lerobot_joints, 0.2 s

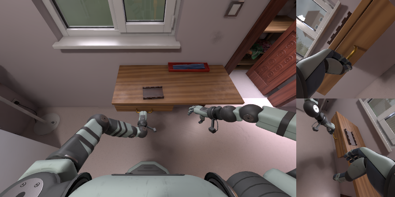R joints 125 75 27 123 24 7 -94, 409 -272 908, -1 0 -100, 77 64 0, 59, tips 12 4 105, 18 75 106, 3 75 105, -11 76 102. L joints 58 4 42 66 -22 68 -62, 523 25 714, 48 0 -88, -88 1 -48, 0, tips 14 -36 104, 18 -45 105, 4 -36 103, -10 -40 102. Torso joints 791. Base. Head 0 55. Camera 123 -2 1514, 57 0 -82, 0 -100 0
{"right_j1.pos": 124.5, "right_j2.pos": 74.5, "right_j3.pos": 27.4, "right_j4.pos": 122.6, "right_j5.pos": 23.6, "right_j6.pos": 6.5, "right_j7.pos": -93.5, "right_grip.pos": 73, "right_thumb_x.pos": 12.2, "right_thumb_y.pos": 3.7, "right_thumb_z.pos": 104.6, "right_index_x.pos": 17.8, "right_index_y.pos": 75.4, "right_index_z.pos": 105.7, "right_middle_x.pos": 3.1, "right_middle_y.pos": 75.4, "right_middle_z.pos": 105.3, "right_ring_x.pos": -11.0, "right_ring_y.pos": 75.7, "right_ring_z.pos": 101.9, "left_j1.pos": 58.3, "left_j2.pos": 4.2, "left_j3.pos": 41.7, "left_j4.pos": 66.3, "left_j5.pos": -22.0, "left_j6.pos": 67.7, "left_j7.pos": -62.0, "left_grip.pos": 0, "left_thumb_x.pos": 13.5, "left_thumb_y.pos": -35.9, "left_thumb_z.pos": 104.3, "left_index_x.pos": 18.0, "left_index_y.pos": -44.5, "left_index_z.pos": 105.4, "left_middle_x.pos": 3.8, "left_middle_y.pos": -36.4, "left_middle_z.pos": 103.1, "left_ring_x.pos": -10.2, "left_ring_y.pos": -40.4, "left_ring_z.pos": 101.8, "t1.pos": 791.2, "forward.pos": 0.0, "left.pos": 0.0, "turn_left.pos": 0.0, "pan.pos": 0.0, "tilt.pos": 55.0}

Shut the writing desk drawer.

{"right_j1.pos": 124.4, "right_j2.pos": 74.3, "right_j3.pos": 27.5, "right_j4.pos": 122.3, "right_j5.pos": 23.5, "right_j6.pos": 6.4, "right_j7.pos": -93.4, "right_grip.pos": 74, "right_thumb_x.pos": 12.3, "right_thumb_y.pos": 3.5, "right_thumb_z.pos": 104.6, "right_index_x.pos": 17.7, "right_index_y.pos": 75.6, "right_index_z.pos": 105.7, "right_middle_x.pos": 3.1, "right_middle_y.pos": 75.4, "right_middle_z.pos": 105.3, "right_ring_x.pos": -11.0, "right_ring_y.pos": 75.9, "right_ring_z.pos": 101.9, "left_j1.pos": 57.3, "left_j2.pos": 4.7, "left_j3.pos": 43.5, "left_j4.pos": 64.5, "left_j5.pos": -22.9, "left_j6.pos": 65.7, "left_j7.pos": -64.3, "left_grip.pos": 0, "left_thumb_x.pos": 13.3, "left_thumb_y.pos": -40.1, "left_thumb_z.pos": 103.0, "left_index_x.pos": 17.4, "left_index_y.pos": -43.4, "left_index_z.pos": 105.1, "left_middle_x.pos": 3.8, "left_middle_y.pos": -40.0, "left_middle_z.pos": 104.9, "left_ring_x.pos": -10.5, "left_ring_y.pos": -42.1, "left_ring_z.pos": 102.5, "t1.pos": 790.9, "forward.pos": 0.0, "left.pos": -0.1, "turn_left.pos": 0.0, "pan.pos": 0.2, "tilt.pos": 55.0}
